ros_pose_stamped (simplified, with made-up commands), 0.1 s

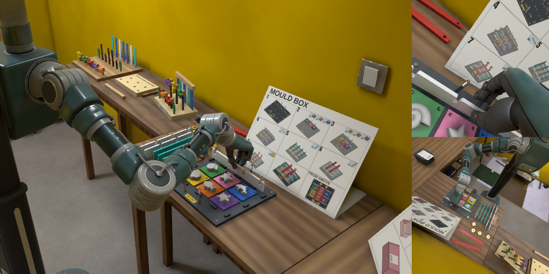R 479 -447 67, 3 -2 -100, 96 -28 4, 1, tips 15 39 125, 24 55 125, 6 55 125, -10 42 56, -22 42 51. Base. Camera -521 -1031 833, 71 50 -50, 59 -81 2
pose: {position: {x: 0.4788, y: -0.4467, z: 0.0670}, orientation: {x: 0.801, y: 0.599, z: 0.007, w: 0.017}}
gripper: {position: 0.0012}
thumb: {thumb_x: 0.0146, thumb_y: 0.0389, thumb_z: 0.1245}
index: {index_x: 0.0237, index_y: 0.0549, index_z: 0.1252}
middle: {middle_x: 0.0059, middle_y: 0.0552, middle_z: 0.1253}
ring: {ring_x: -0.0100, ring_y: 0.0422, ring_z: 0.0562}
little: {little_x: -0.0217, little_y: 0.0415, little_z: 0.0508}
base: {forward: 0.0000, left: 0.0000, turn_left: 0.000}

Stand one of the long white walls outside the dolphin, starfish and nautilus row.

pose: {position: {x: 0.4788, y: -0.4474, z: 0.0612}, orientation: {x: 0.801, y: 0.599, z: 0.007, w: 0.017}}
gripper: {position: 0.0000}
thumb: {thumb_x: 0.0159, thumb_y: 0.0540, thumb_z: 0.1193}
index: {index_x: 0.0221, index_y: 0.0483, index_z: 0.1232}
middle: {middle_x: 0.0055, middle_y: 0.0480, middle_z: 0.1220}
ring: {ring_x: -0.0105, ring_y: 0.0417, ring_z: 0.0567}
little: {little_x: -0.0211, little_y: 0.0411, little_z: 0.0511}
base: {forward: -0.0002, left: -0.0001, turn_left: 0.000}
